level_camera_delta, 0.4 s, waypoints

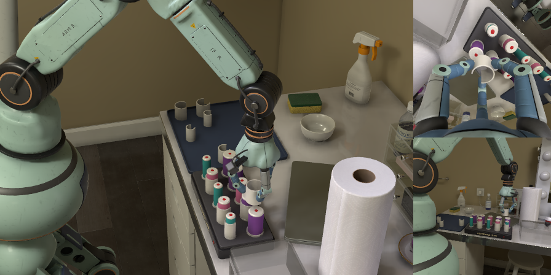R 107 953 1127, 0 100 1, -34 -1 94, 35, tips 0 -24 146, 23 14 146, -22 13 146. Base. Camera 1101, 0 58 81, 100 0 0

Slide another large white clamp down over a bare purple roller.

R504500483499501500485t500508497i491494496m510495496 B500500500
